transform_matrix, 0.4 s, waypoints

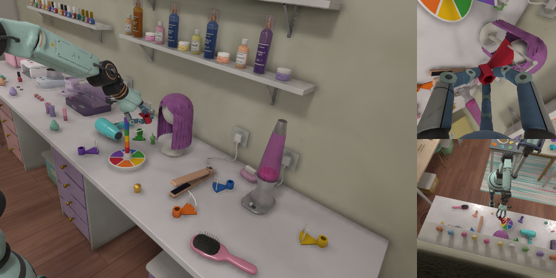R 539 -77 257, 64 -21 -74, 69 -26 67, 27, tips 0 -21 146, 19 11 146, -19 10 146. Base. Camera -255 -663 693, 83 32 -46, 42 -90 12
matrix: 0.329 0.694 0.641 0.539 0.944 -0.256 -0.208 -0.077 0.020 0.673 -0.739 0.257; gripper: 0.027; thumb: 0.000 -0.021 0.146; index: 0.019 0.011 0.146; middle: -0.019 0.010 0.146
base: 0.000 0.000 0.000

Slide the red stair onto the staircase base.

matrix: -0.124 0.741 0.660 0.548 0.992 0.084 0.092 -0.013 0.013 0.666 -0.746 0.275; gripper: 0.012; thumb: 0.000 -0.014 0.143; index: 0.009 0.006 0.142; middle: -0.009 0.006 0.143
